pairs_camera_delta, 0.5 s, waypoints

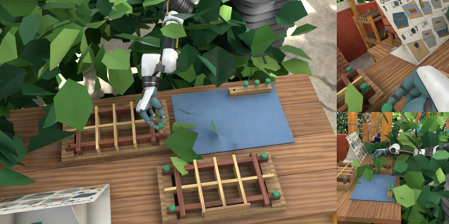R -32 44 1212, 54 83 16, -76 56 -33, 6, tips 16 31 124, 16 60 125, 7 45 63, -10 43 55, -22 42 51. Base. Camera 1172, -4 -54 -84

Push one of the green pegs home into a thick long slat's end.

position x=+1 y=+4 z=+8 grip=-6 thumb thumb_x=+0 thumb_y=+12 thumb_z=-4 index index_x=+2 index_y=-12 index_z=-4 middle middle_x=+0 middle_y=+0 middle_z=+0 ring ring_x=+0 ring_y=+0 ring_z=+0 little little_x=+0 little_y=+0 little_z=+0 | base forward=+0 left=+1 turn_left=+0.0
